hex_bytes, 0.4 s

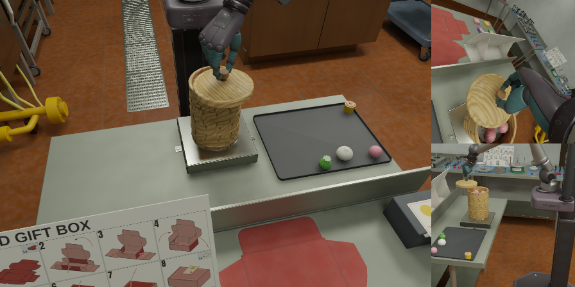R 18 445 660, 0 100 0, -64 0 -76, 11, tips 15 29 124, 16 64 125, 6 45 63, -10 43 56, -22 42 51. Base. Camera 775, 0 72 69, 100 0 0

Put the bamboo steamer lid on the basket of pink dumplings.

5BB64086A7F280A758FFF800800800800800800800800800800800800800800800800800800
